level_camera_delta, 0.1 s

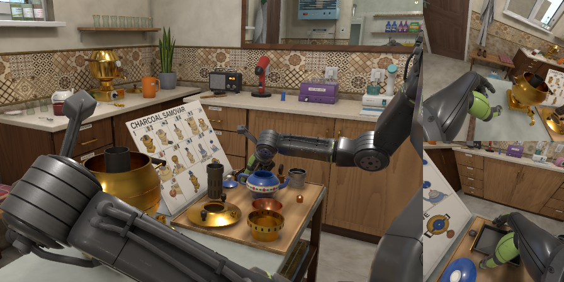R 134 493 1242, -41 88 23, 48 0 88, 92, tips 15 -6 124, 24 101 125, 7 100 125, -10 41 66, -21 39 60. L -197 241 481, 19 58 79, 97 0 -23, 20, tips 15 -22 124, 15 -71 125, 6 -43 74, -10 -40 66, -21 -39 59. Base. Camera 1279, 0 28 96, 100 0 0

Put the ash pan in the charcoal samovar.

R500501500500500500483t500513500i500488500m500488500r500500500l500500500 L500500501500500500499t500500500i500500500m500500499r500500500l500500500 B500500500
